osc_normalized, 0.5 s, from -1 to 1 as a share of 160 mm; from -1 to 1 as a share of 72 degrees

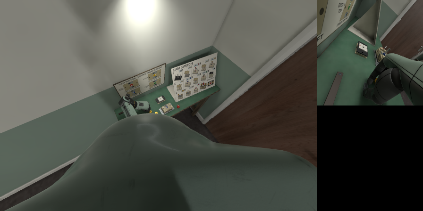R 548 8 21, 0 -9 -100, -6 -99 9, 4, tips 19 39 149, 21 73 150, 8 52 89, -13 48 80. Camera 91 -14 965, 44 -10 -89, -22 -98 0

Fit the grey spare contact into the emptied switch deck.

[0.000, 0.000, 0.000, 0.000, 0.000, 0.006, 1.00, 0.000, 0.056, 0.000, 0.004, -0.043, 0.001, 0.000, 0.000, 0.000, 0.000, 0.000, 0.000]
